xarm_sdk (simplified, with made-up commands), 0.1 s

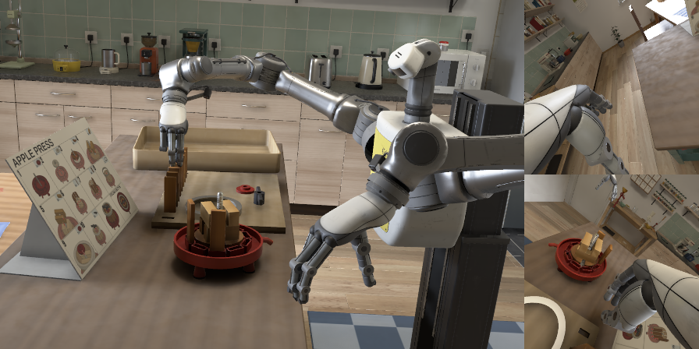R 641 -108 190, 0 1 -100, 2 100 1, 16, tips 16 35 134, 25 67 135, 7 67 135, -11 44 71. L 343 575 212, 0 0 -100, -94 -34 0, 104, tips 9 10 133, 25 -112 135, 6 -113 135, -11 -113 131. Camera 508 1340 625, -6 -95 -31, -100 5 6
right.set_servo_cartesian([640.5, -108.0, 189.7, 179.3, 0.2, 179.1])
right.set_gripper_position(131)
right.move_thumb(15.9, 34.5, 133.9)
right.move_index(25.3, 66.5, 135.3)
right.move_middle(6.8, 66.8, 135.4)
right.move_ring(-10.6, 43.7, 71.2)
left.set_servo_cartesian([342.7, 574.7, 212.2, -179.9, 0.0, -70.2])
left.set_gripper_position(850)
left.move_thumb(8.8, 10.0, 133.1)
left.move_index(24.9, -112.4, 134.9)
left.move_middle(6.5, -112.6, 135.3)
left.move_ring(-11.3, -113.2, 131.3)

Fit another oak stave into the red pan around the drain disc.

right.set_servo_cartesian([657.4, -147.0, 180.0, 179.8, 0.0, 179.1])
right.set_gripper_position(129)
right.move_thumb(16.4, 34.3, 134.0)
right.move_index(25.3, 66.2, 135.3)
right.move_ring(-10.6, 43.9, 70.8)
left.set_servo_cartesian([342.6, 574.7, 211.8, -179.9, 0.0, -70.2])
